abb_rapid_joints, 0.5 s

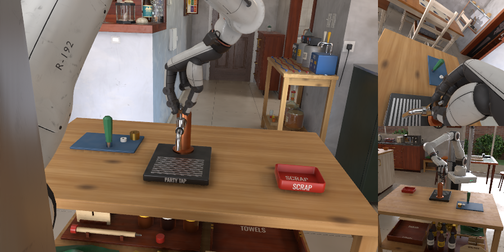R joints 51 28 81 14 90 -129, 536 -364 192, 4 3 -100, 78 62 5, 8, tips 22 53 176, 35 82 178, 9 83 178, -14 58 83, -30 57 75. Torso joints 454. Camera -264 -118 443, 89 -30 -34, -31 -95 3
MoveAbsJ [51.4,27.6,80.7,14.5,90.5,-128.6], vmax, fine, tool0;
g_MoveTo 8.0;
Set_thumb [22.2,53.1,175.9];
Set_index [34.8,82.1,178.1];
Set_middle [9.3,82.7,177.8];
Set_ring [-13.5,57.7,83.1];
Set_little [-30.2,57.5,75.0];
Set_torso [453.8];

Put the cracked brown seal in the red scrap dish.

MoveAbsJ [51.4,27.1,78.8,13.1,93.0,-127.9], vmax, fine, tool0;
g_MoveTo 0.0;
Set_thumb [26.0,91.0,157.9];
Set_index [29.4,61.2,169.2];
Set_middle [7.4,62.5,167.7];
Set_ring [-14.4,61.3,79.1];
Set_little [-31.0,59.8,72.4];
